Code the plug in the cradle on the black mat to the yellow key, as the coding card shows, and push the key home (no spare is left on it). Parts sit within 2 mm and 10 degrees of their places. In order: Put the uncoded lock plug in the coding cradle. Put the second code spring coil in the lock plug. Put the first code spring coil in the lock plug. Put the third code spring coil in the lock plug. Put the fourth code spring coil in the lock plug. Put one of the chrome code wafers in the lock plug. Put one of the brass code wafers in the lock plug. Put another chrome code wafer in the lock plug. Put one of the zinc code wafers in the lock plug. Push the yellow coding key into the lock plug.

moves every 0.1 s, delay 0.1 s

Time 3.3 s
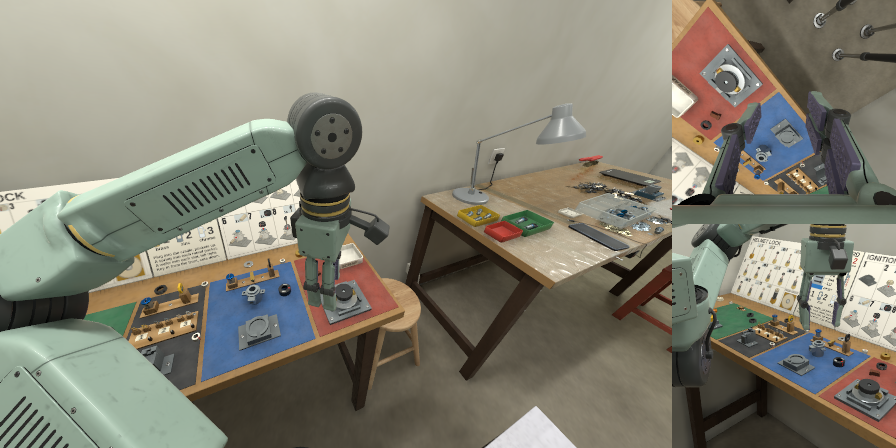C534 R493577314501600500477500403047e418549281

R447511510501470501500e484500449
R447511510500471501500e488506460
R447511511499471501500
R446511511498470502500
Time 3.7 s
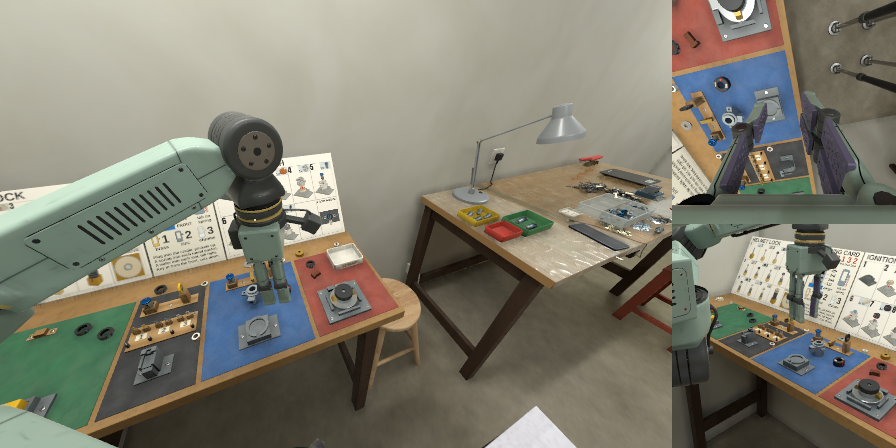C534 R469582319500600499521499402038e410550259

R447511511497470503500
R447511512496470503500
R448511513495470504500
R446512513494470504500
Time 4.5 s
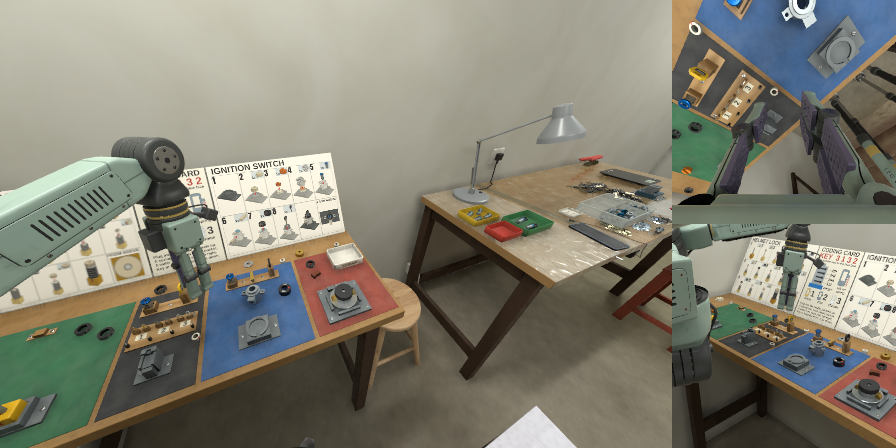C534 R422592329501598483591492459038e409549251

R446512514494470504500
R447512514495470504500
R448512514495471504500
R451512513494473504500
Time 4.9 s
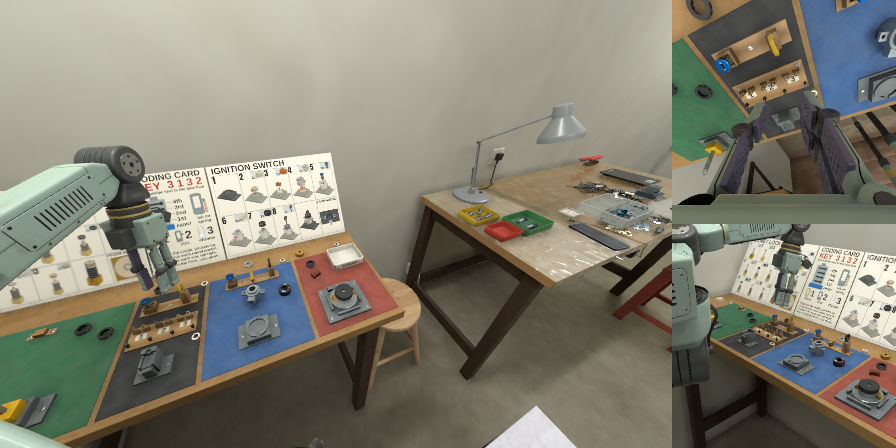C534 R398597334507597475600495505038e410551259

R456514512495475504500
R471520510497484503500
R487524507499493502500
R496521506
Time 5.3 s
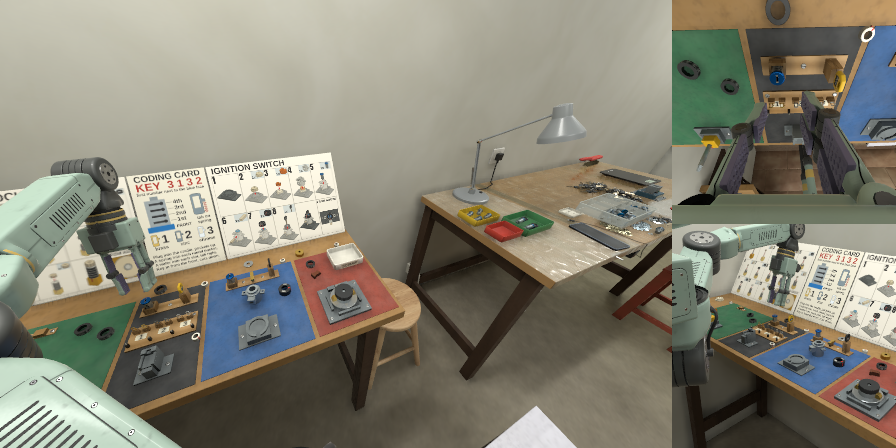C534 R382605338512595471593499536038e411556272

R499514504
R500507503
R501502501
R501500501500500500500
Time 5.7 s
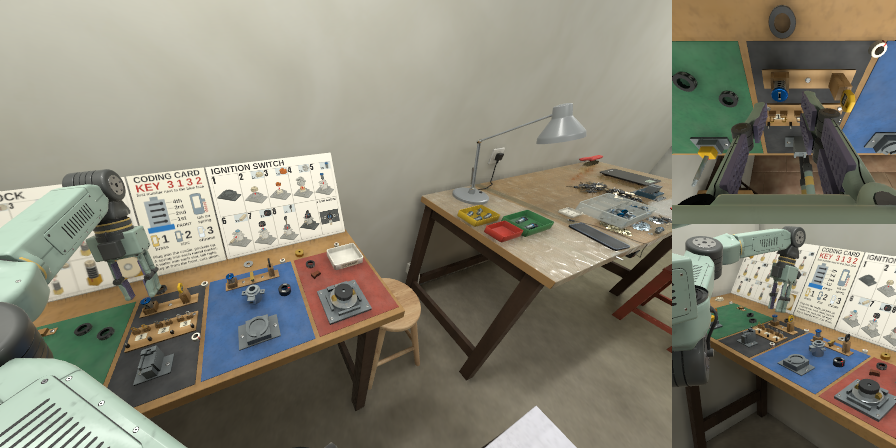C534 R382610339511595471593500536038e411560274

hold
R500500500
hold
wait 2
R499508499
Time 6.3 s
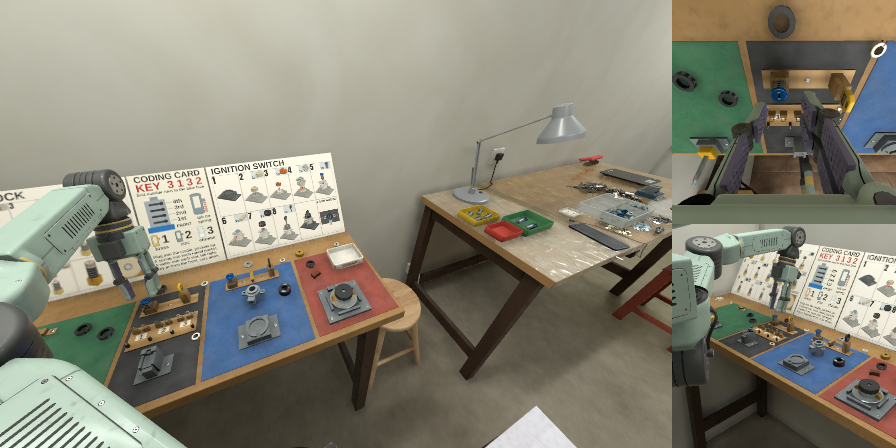C534 R382610339511595471593500536038e411560274

R497516497e498502496
R497516497500499500500e499499496
R498510498e500497497
R499504499
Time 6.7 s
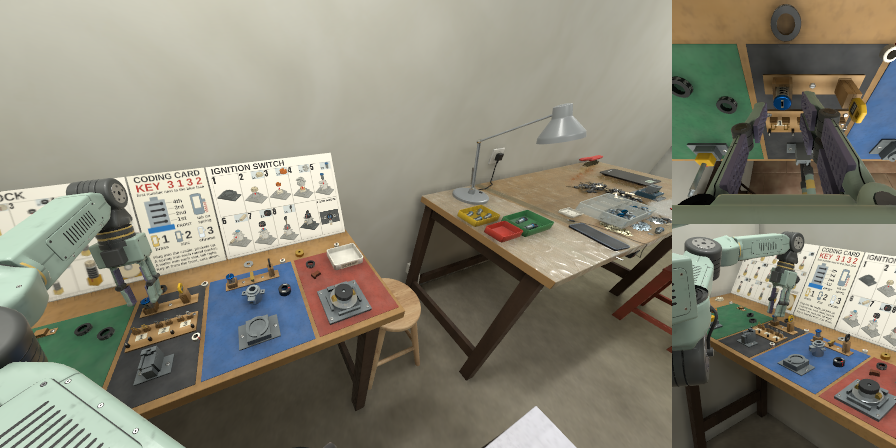C534 R381615338511595471593500537038e410560273

R499501499
hold
hold
hold
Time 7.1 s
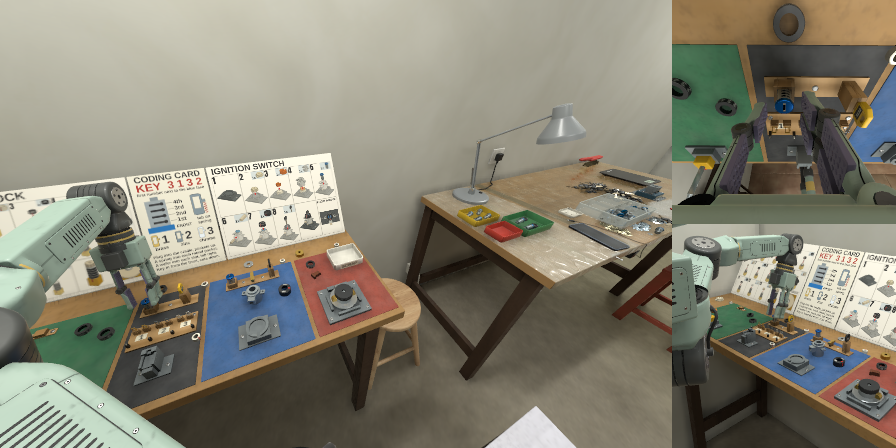C534 R380616338511595472593500537038e410560272

hold
hold
R500500500500500500471
hold
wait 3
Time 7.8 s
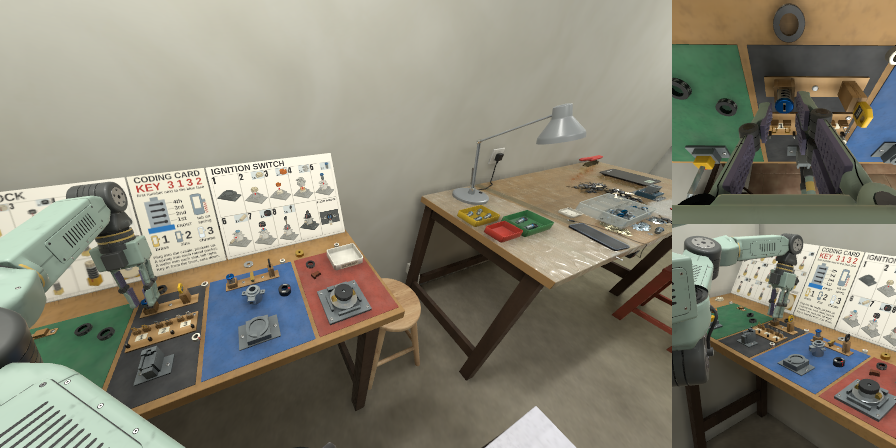C534 R380616338511595472593500537023e410560272

hold
hold
hold
hold
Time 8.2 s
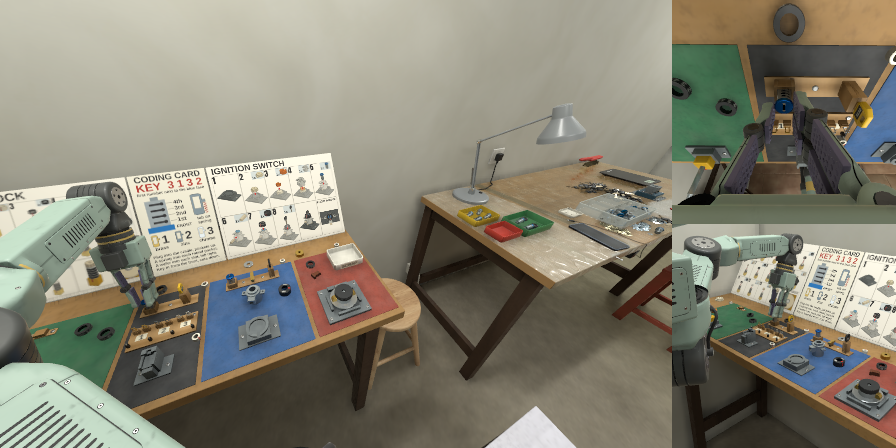C534 R380616338511595472593500537020e410560272

hold
R500491500
R500481500
R500477500
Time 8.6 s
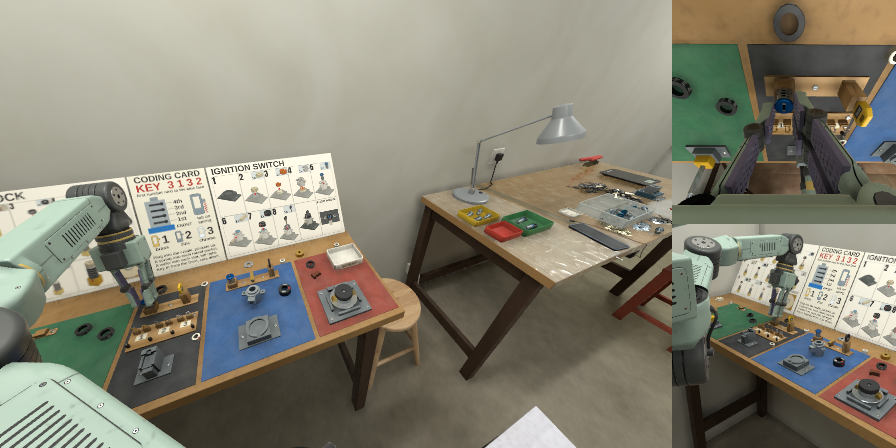C534 R380615337511595472593500537020e411559272

R500480500
R501486500
R500491500
R500495500
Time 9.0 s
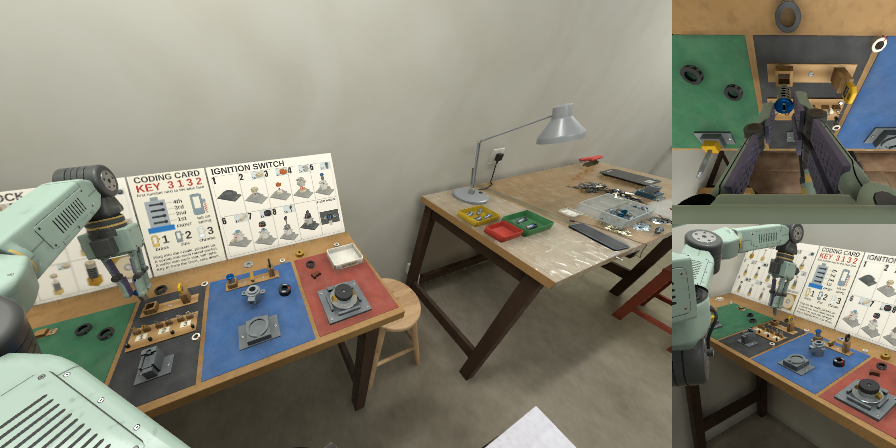C534 R381606337511595472593500537020e412556273

hold
hold
hold
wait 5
B496500500
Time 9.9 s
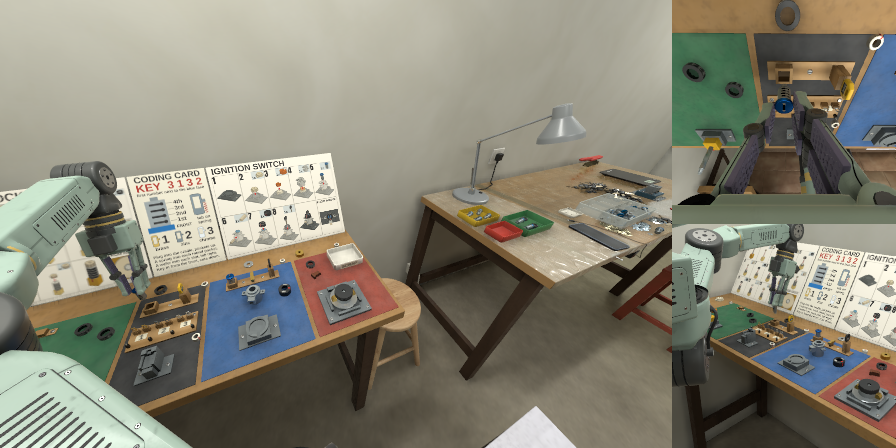C534 R381605338511595472593500537020e412555274

B484500500
R500499499 B469500500
B455499500
B448499500
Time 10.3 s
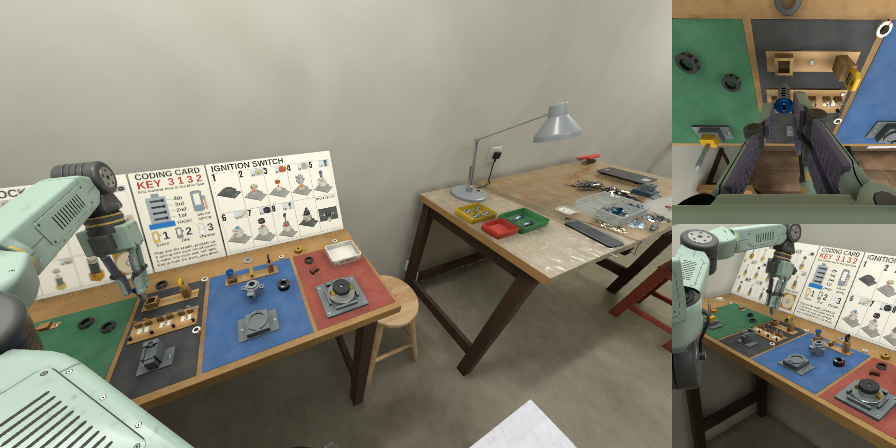C534 R381605337512595471593500537020e413555273

B446499500
B451500500
B461500500
B477500500
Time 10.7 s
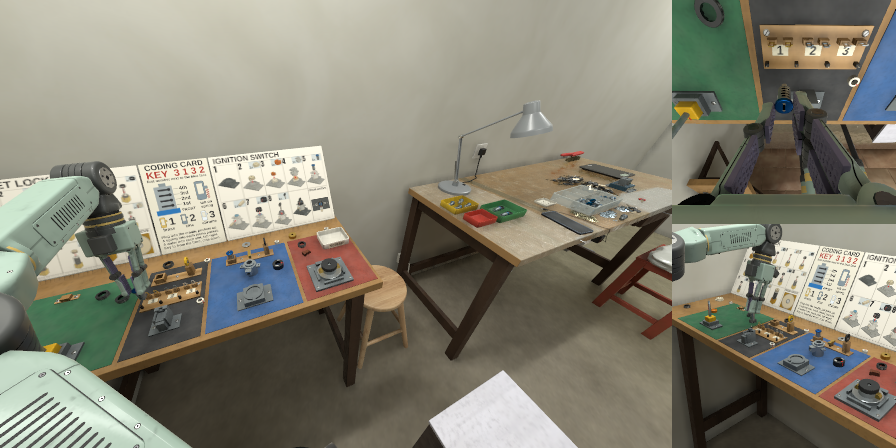C534 R380605338511595472593500537020e412555274

hold
hold
hold
R500500499
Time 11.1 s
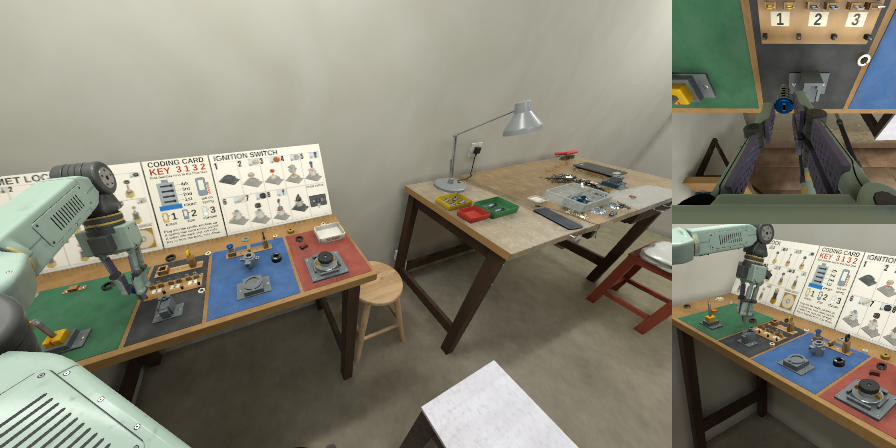C534 R381605337511595472593500537020e412555273

hold
hold
hold
R504500497509500504500
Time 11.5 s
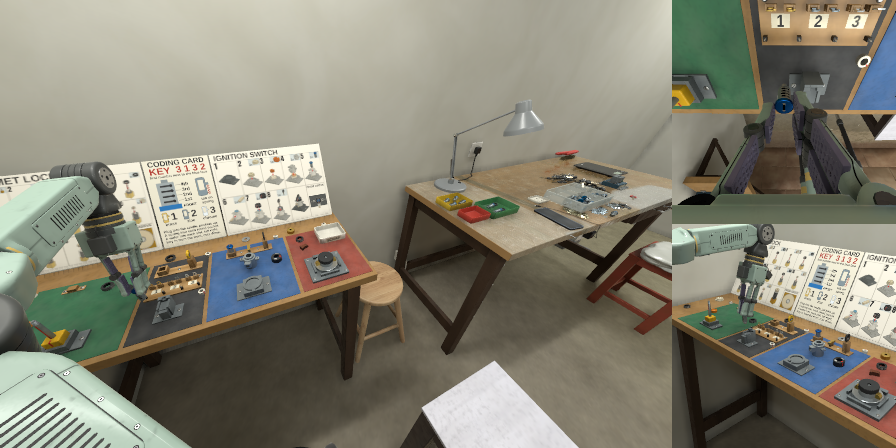C534 R380605337511595472593500537020e412555273

R508501493519500507500
R511500490524500509500
R512501490525500509500e492502424
R512502491526500509500e494517427
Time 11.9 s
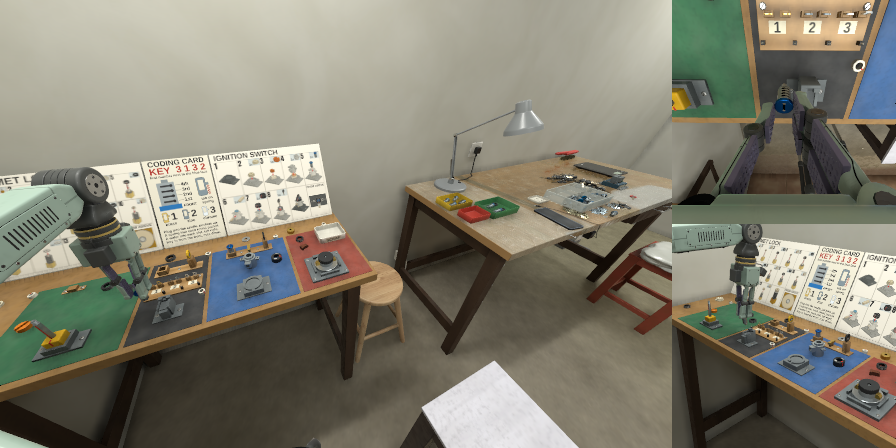C534 R383606335501600493593501537020e409551253

R511502491526500509500e499521429
R512502490526500509500
R512503490526500509500
R512504491526501509500
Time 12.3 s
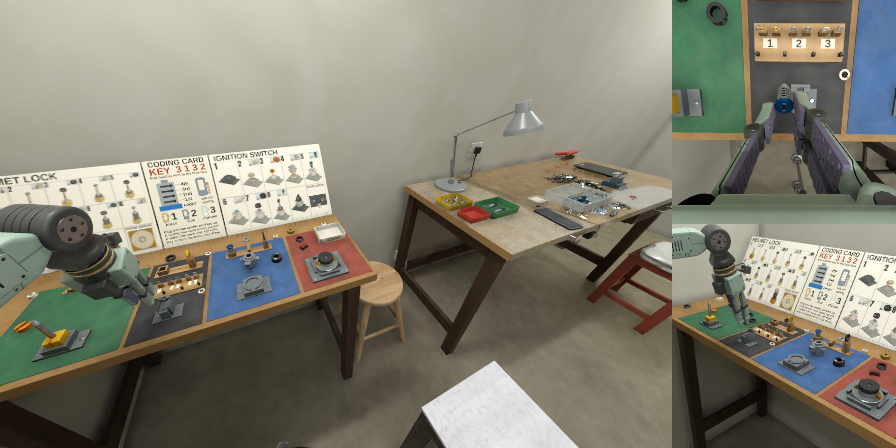C534 R388607331487594531593501537020e408558223

R512504492526501510500
R511504492525500510500
R510506494524500509500
R507509498523500508500
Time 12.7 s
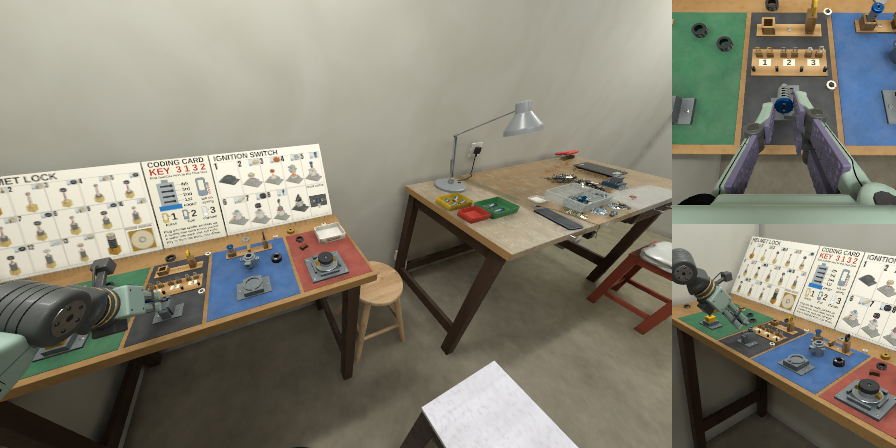C534 R393609327474573564593501537020e415573198

R503511501520500508500
R501513503519500507500
R500512504518500506500
R499510504514500505500
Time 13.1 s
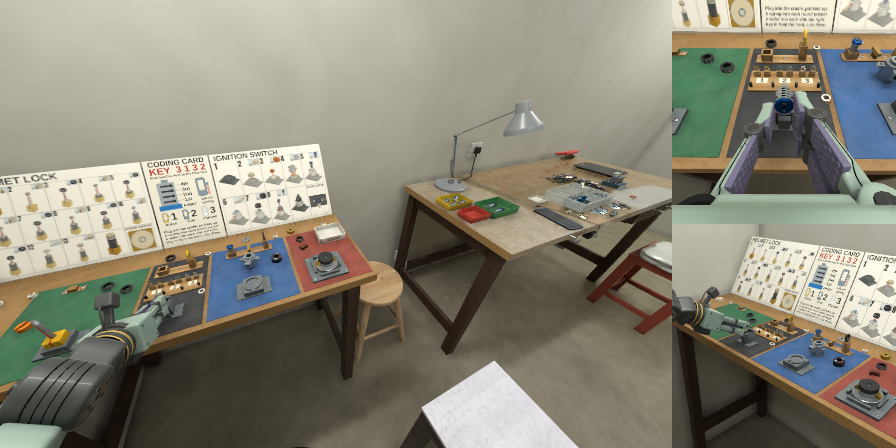C534 R395613327467545583593500537020e424599187

R500508503509499504500
R500504501504499502500
hold
hold
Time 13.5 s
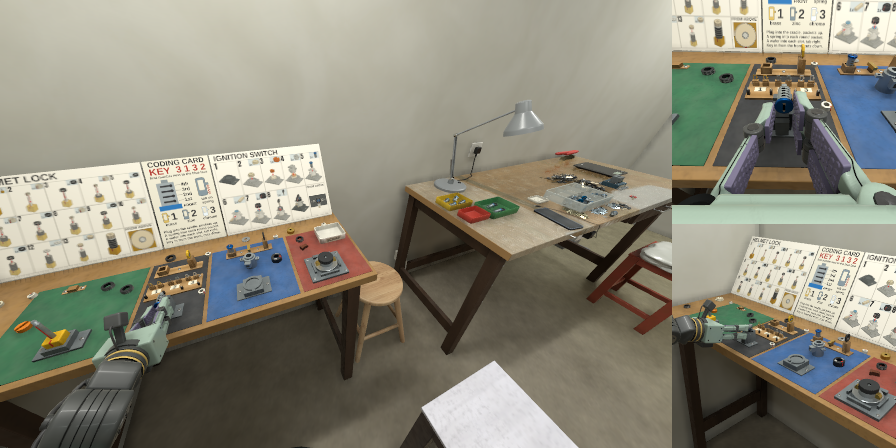C534 R395617328464530588593499538020e430616186

R500500500500500500500
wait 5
R500500501
hold
hold
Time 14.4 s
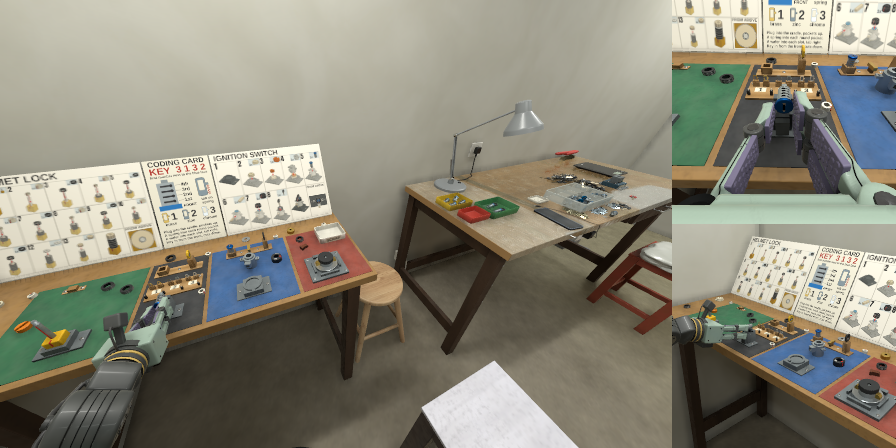C534 R395617328464530588593499538020e430616187

hold
R500504500
R499507499
R499505499500499500500
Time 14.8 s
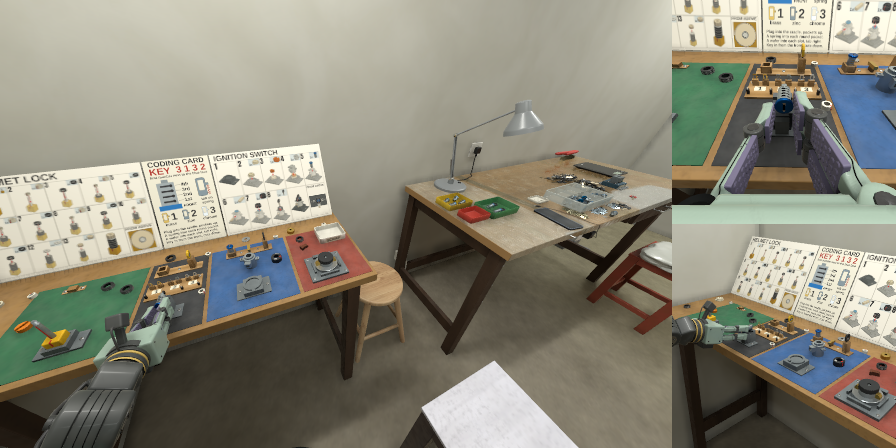C534 R395618329464530588593499538020e430617187

R500501500
hold
hold
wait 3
R499500499501501500500
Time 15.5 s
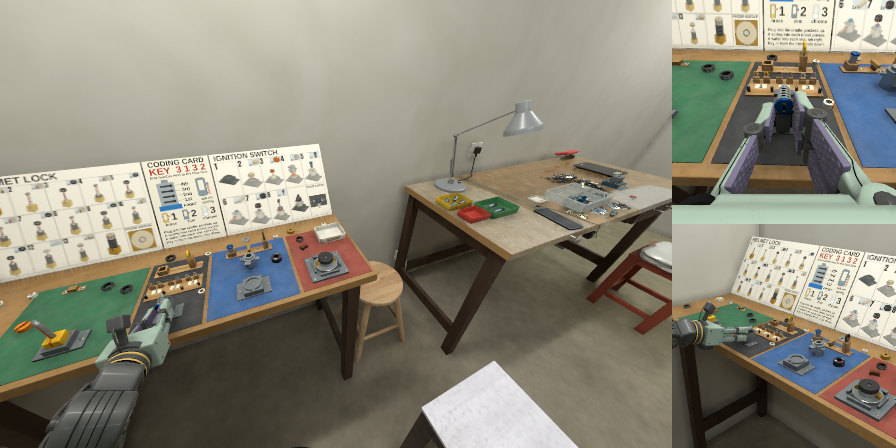C534 R395619328464530588592499539020e431619187

R499500499501502500500
hold
hold
hold
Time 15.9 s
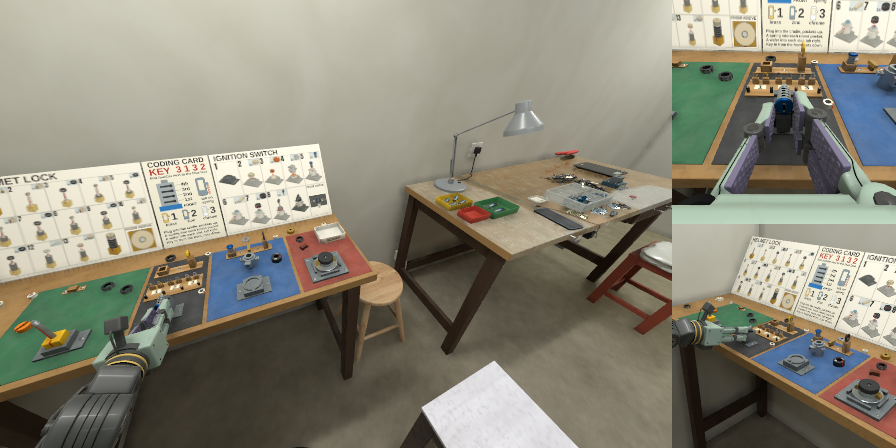C534 R395618328465529589593499537020e431617186

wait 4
R500503500
R500505500
R500505500
R500503500
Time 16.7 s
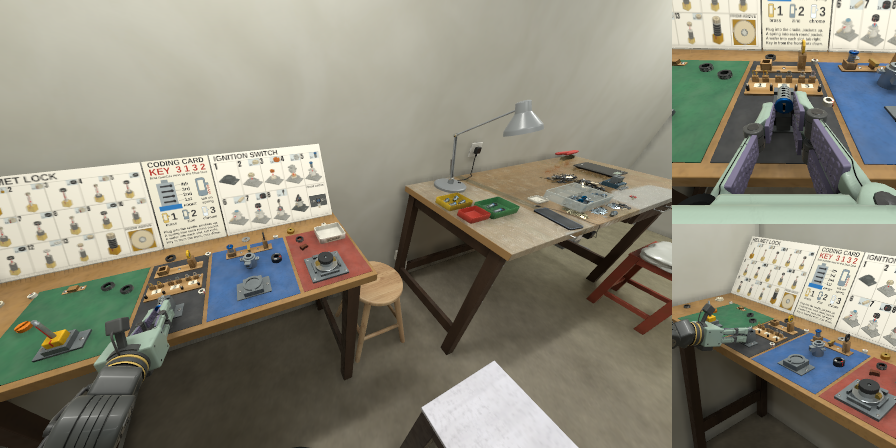C534 R395620328465529589593499537020e432618186

R500502500
hold
hold
hold
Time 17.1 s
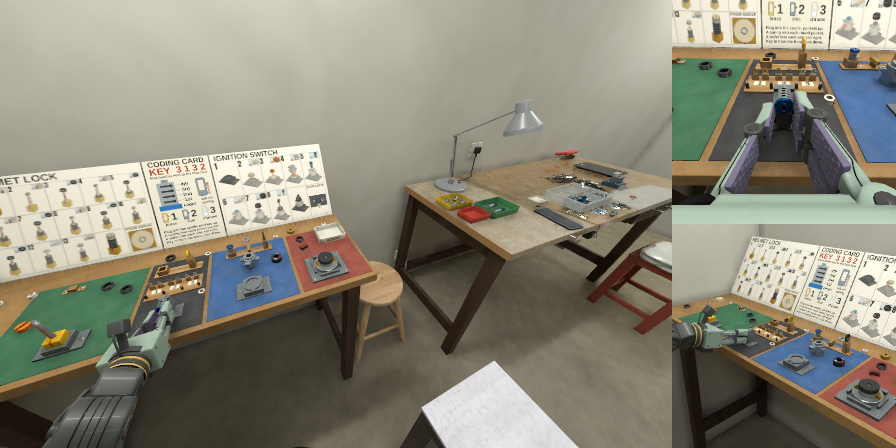C534 R395621328465529589593499537020e432619186

hold
R500500500500500500510
hold
hold
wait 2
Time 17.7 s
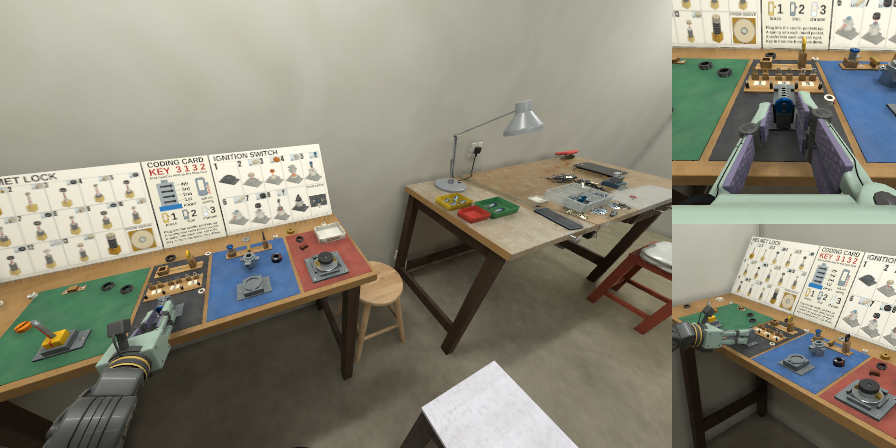C534 R395621328465529589593499537030e432619186

hold
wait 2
R501488496499501500500
R502478494496503502484
R499478498486508507500e478441497
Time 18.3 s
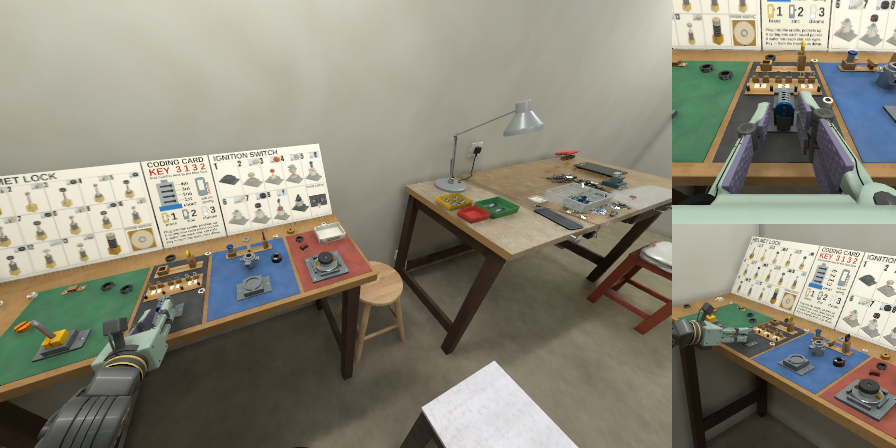C534 R395617327466530589593500536030e432617185

R496484504476514511500e469424512
R495487508471517513500e470415522
R496488509470517514500e476416530
R496488510470518514500e481427539
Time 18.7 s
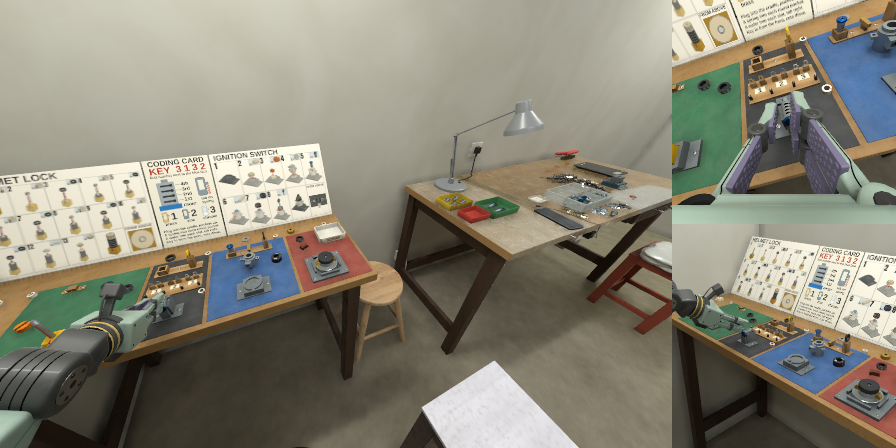C534 R394610329476556579596525511014e421586189

R495490510469519513500e484441546
R494493512471521511500e485458550
R492496514472525509500e484473556
R489503515473528505500
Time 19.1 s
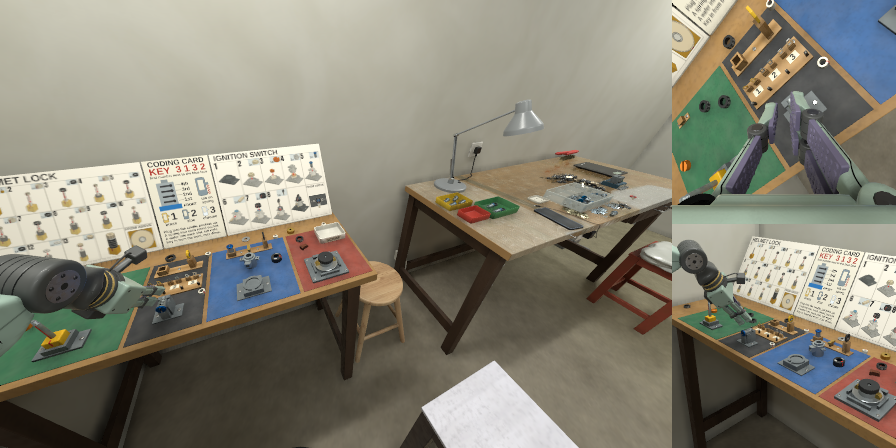C534 R391606334484583554587538468014e413560208

R487507517474530503500
R487508518475531502500
R488509518475530501500
R487513519478526501500
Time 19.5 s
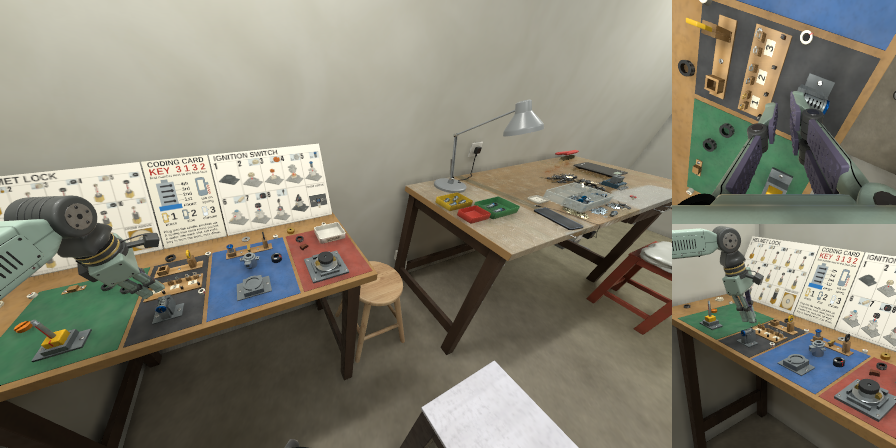C534 R386609341498597522559519422014e407556236

R486517519482521501500
R486522516489513501500
R488525512
R491523507
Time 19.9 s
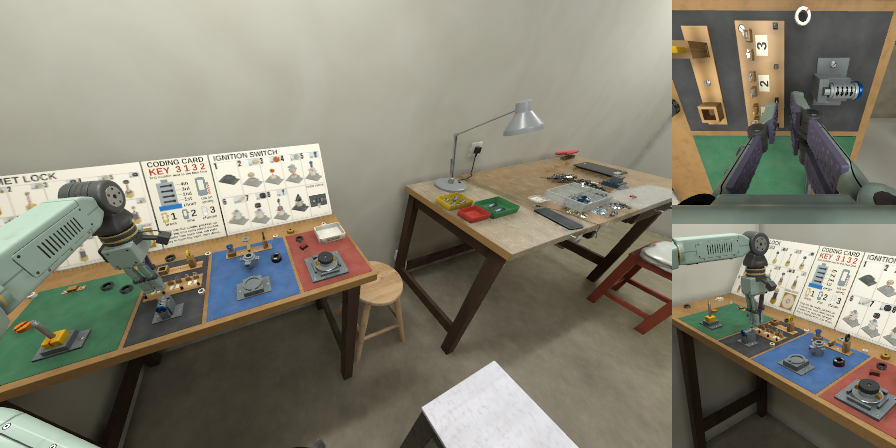C534 R380616349502600500536499407014e408559262

R496517502
R499509500
hold
hold
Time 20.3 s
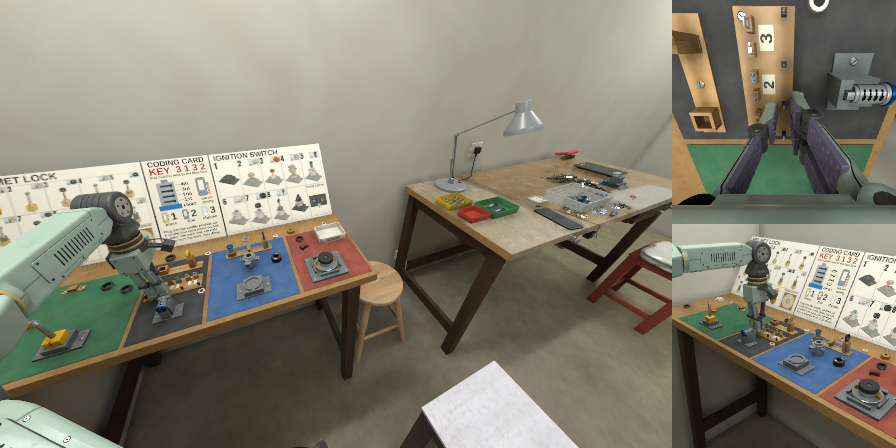C534 R379622350501600500536500407014e407563264

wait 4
R500500500500500500486
hold
hold
hold
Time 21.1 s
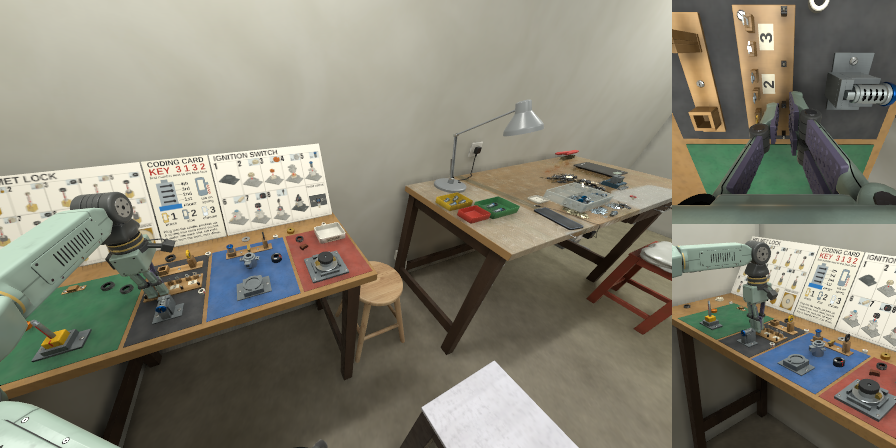C534 R379622350501600500536500407008e407563264

hold
hold
hold
hold
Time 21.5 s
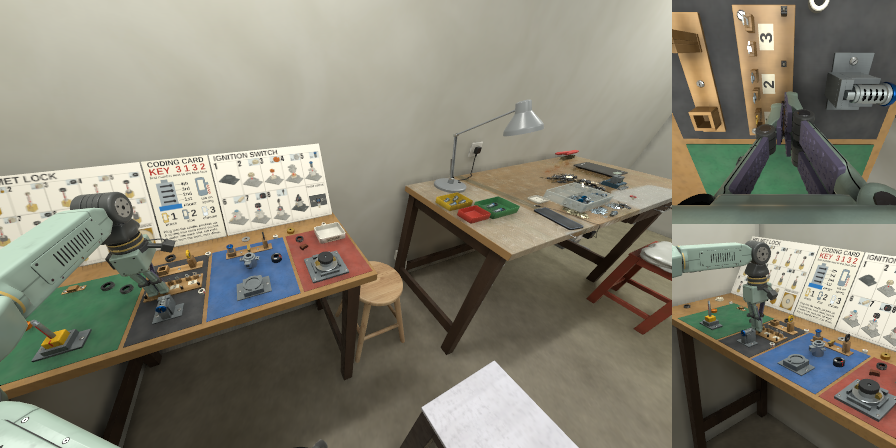C534 R379622350501600500536500407001e407563264

hold
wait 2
R500499500
hold
R500497499
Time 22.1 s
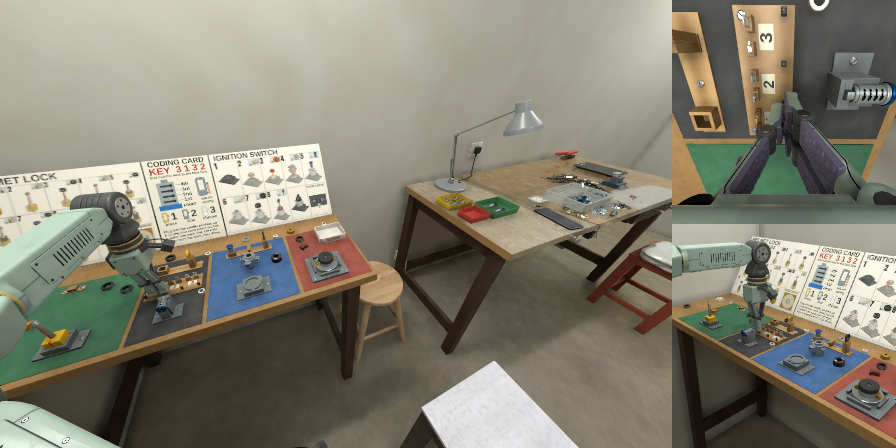C534 R379622350501600500537500407000e407563264

R503487496
R508476491
R517475482
R523482473499500500500
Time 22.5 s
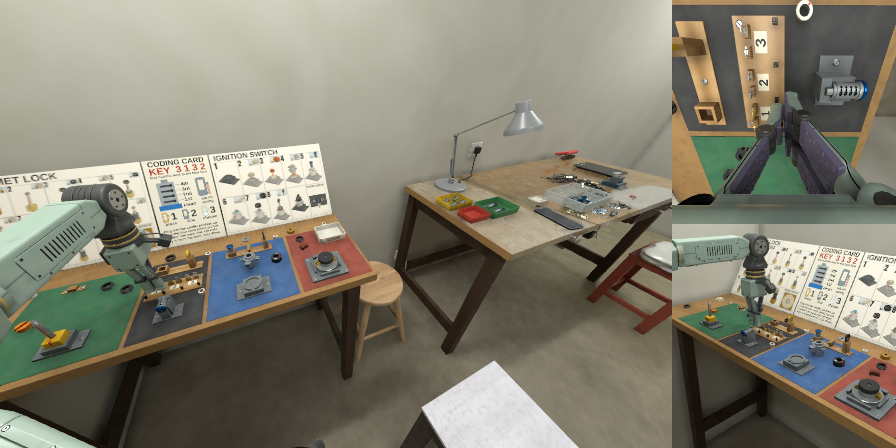C534 R382615347500600501537501407000e407560261

R524490472
R520496475
R515499482
R510500489
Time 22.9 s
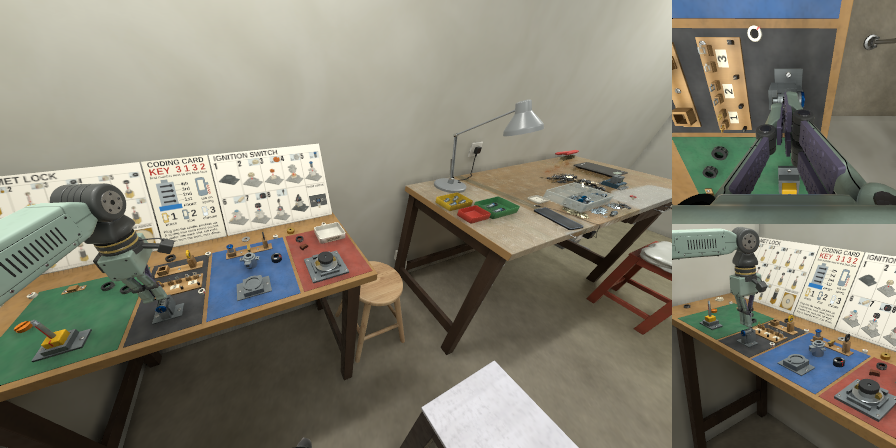C534 R391611336499600500537500407000e407554248

R505500495
hold
hold
hold
hold
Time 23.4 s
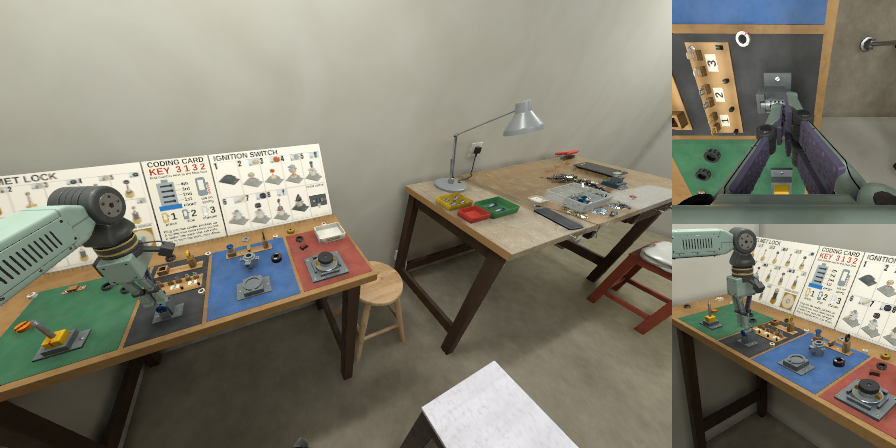C534 R393611334500600500537500407000e407553245

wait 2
R499504500500501499500
R499508501499502499500
R500507501499501499500
hold
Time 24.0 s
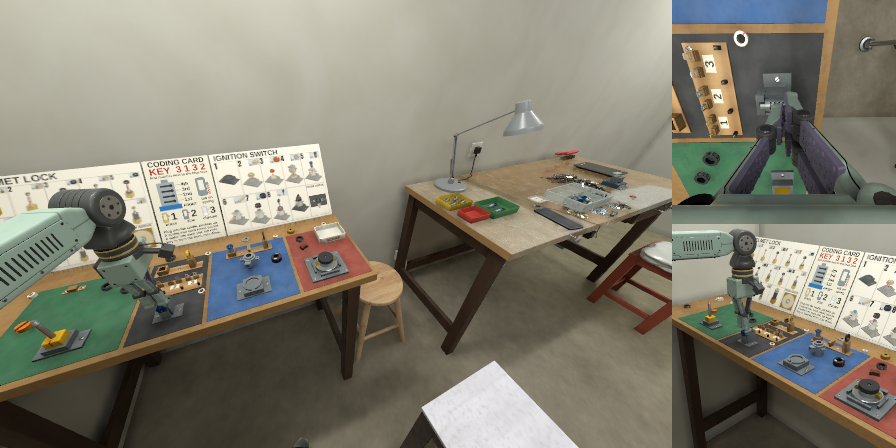C534 R393613334501600499535499406000e407555245

hold
hold
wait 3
R500499500499498501500
R500499500498497502500
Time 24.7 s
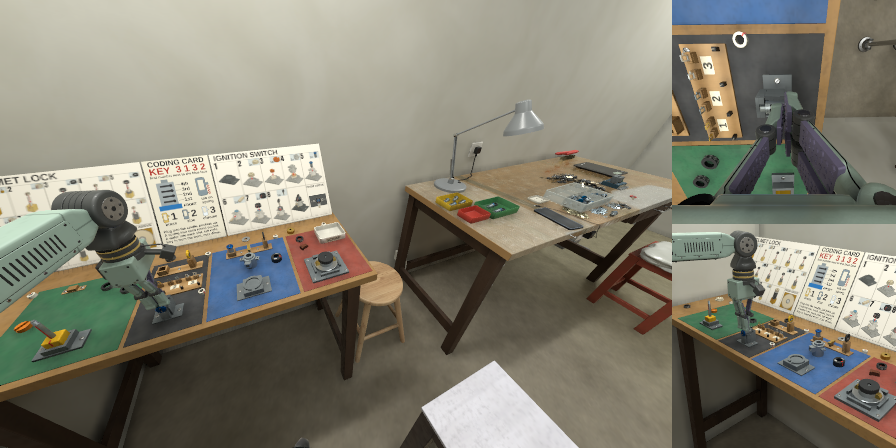C534 R393613334502600499535498406000e407555246

R500499500499498501500
hold
hold
hold
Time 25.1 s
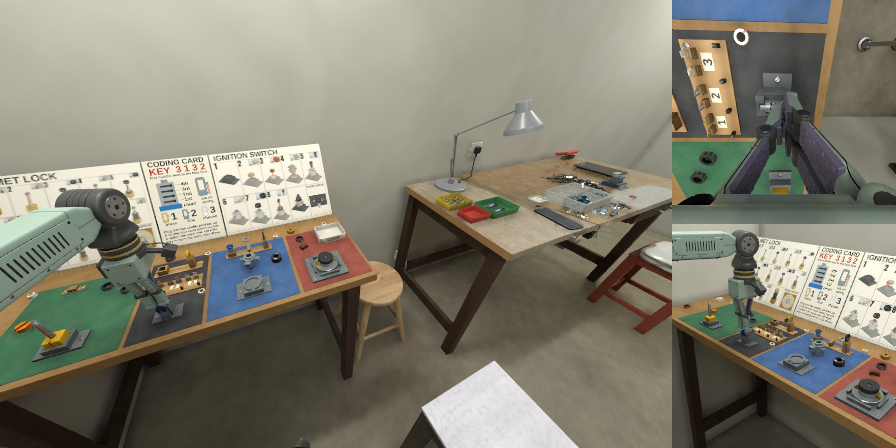C534 R393613334500600497538498408000e407554246

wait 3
R500501500500499500500
R500501500501499500500
hold
hold
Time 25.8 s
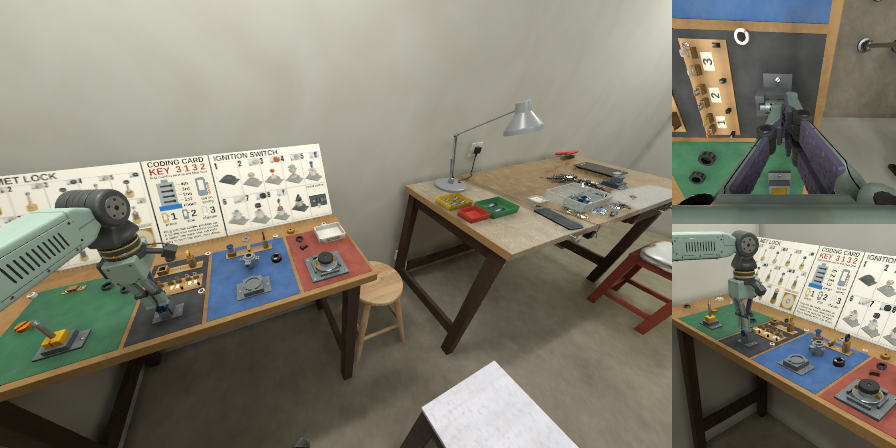C534 R393613334500600498539498408000e407554246

hold
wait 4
R500500500500500500510
R500500500500500500508
hold
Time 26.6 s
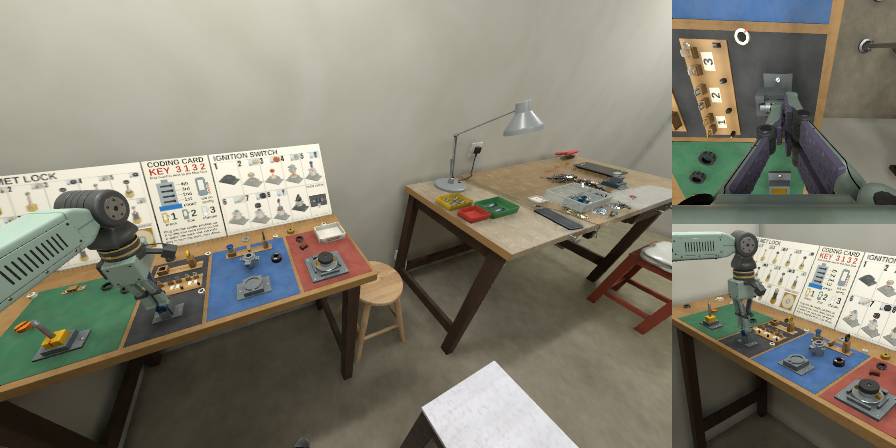C534 R393613334500600498539498408004e407554246

hold
hold
hold
R493496504
R484492509
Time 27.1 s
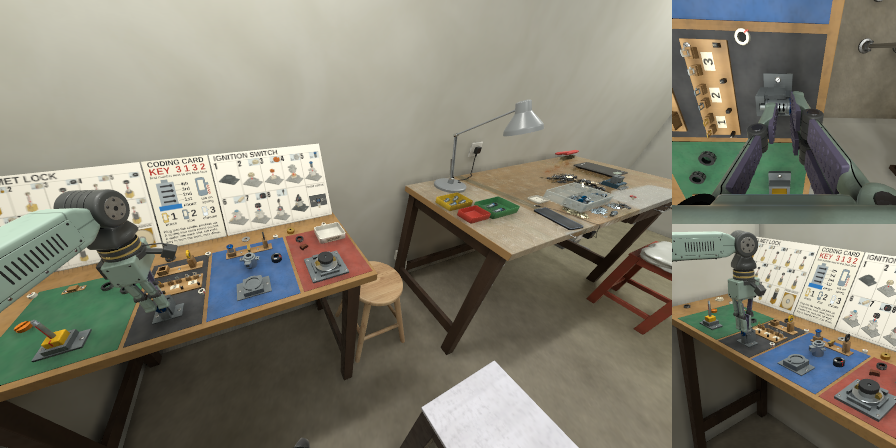C534 R393613334500600498539498408014e407554246

R471494517501501500500
R462500522501502501500
R462509520501501501500
R466516517
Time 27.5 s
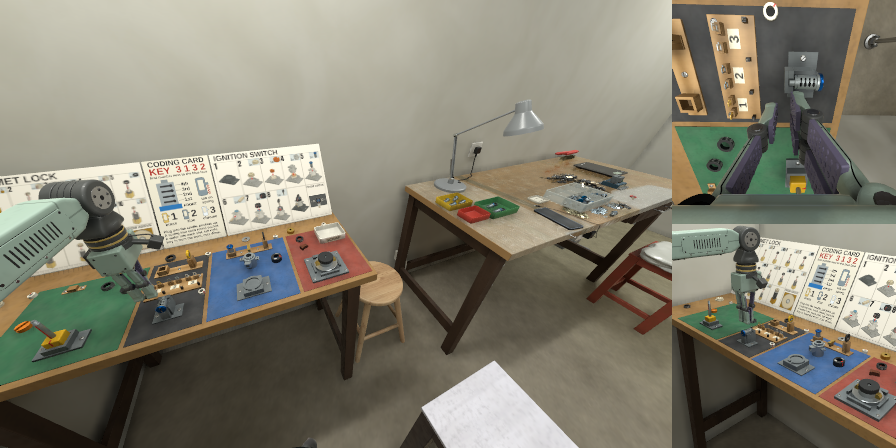C534 R381611341501600499538499407014e407556255

R475520511
R485520507501501501500
R492516503
R497512501
